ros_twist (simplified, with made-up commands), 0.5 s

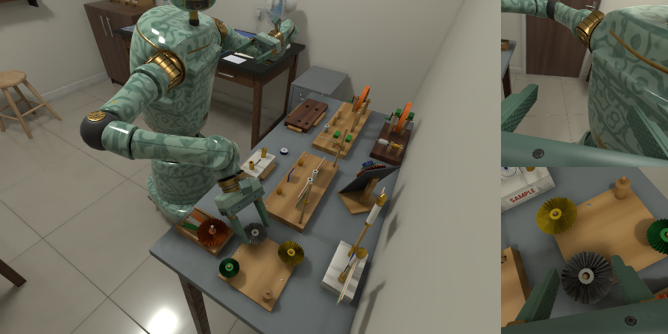R 551 -601 46, 53 -34 -77, -54 -84 0, 64. L 351 43 230, -57 -78 -25, -81 58 4, 110. Camera 616 -965 597, -17 72 -68, 96 26 4

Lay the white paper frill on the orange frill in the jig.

right_twist: {linear: {x: -0.001, y: 0.000, z: 0.000}, angular: {x: 0.00, y: 0.00, z: 0.00}}
right_gripper: {position: 0.058}
left_twist: {linear: {x: 0.000, y: 0.000, z: 0.000}, angular: {x: 0.00, y: 0.00, z: 0.00}}
left_gripper: {position: 0.110}
